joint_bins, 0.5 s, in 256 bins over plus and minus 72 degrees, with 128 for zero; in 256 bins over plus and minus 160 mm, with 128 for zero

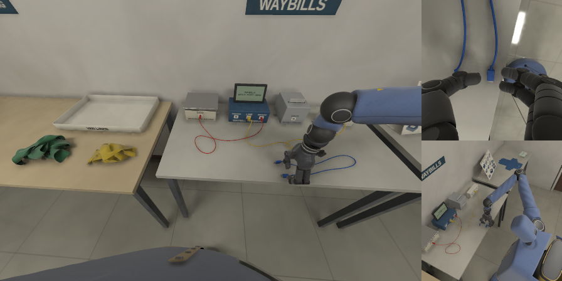R joints 112 49 -124 131 -68 0 -26, 559 -262 30, -1 1 -100, -97 -24 1, 35, tips 0 -32 158, 15 26 160, -15 26 160. Torso joints 622. Base. Camera 133 12 638, 66 16 -73, 22 -97 -1

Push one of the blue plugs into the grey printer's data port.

123 128 127 126 130 124 123 35 128 135 126 128 123 127 128 123 127 128 128 128 128
